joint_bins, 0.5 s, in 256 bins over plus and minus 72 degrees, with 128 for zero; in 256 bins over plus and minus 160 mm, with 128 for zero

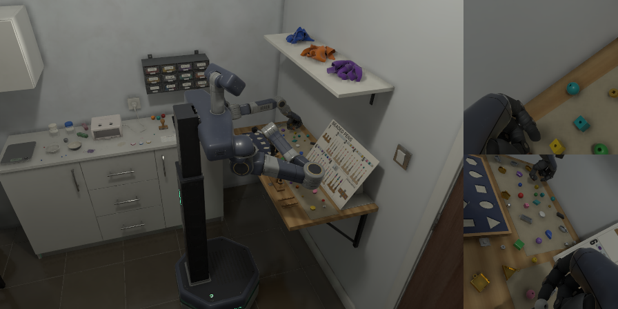R joints 22 83 -78 125 59 -85 60, 346 26 1014, -1 0 -100, 77 64 -1, 2, tips 18 33 107, 19 58 108, 6 43 68, -10 41 61, -21 40 55. L joints 53 68 -69 54 62 -56 -2, 648 433 892, 0 0 -100, -100 -3 0, 11, tips 17 -28 107, 17 -66 108, 6 -43 74, -10 -40 66, -21 -39 59. Torso joints 573. Base. Camera -297 -1358 2062, 23 79 -57, 96 -28 0

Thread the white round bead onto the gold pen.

130 122 117 128 118 134 129 0 128 128 128 128 128 128 128 128 128 128 128 128 128 128 128 128 128 128 128 128 128 128 30 128 128 128 128 128 128 128 128 128 128 128 128 128 128 128 129 128 128 128
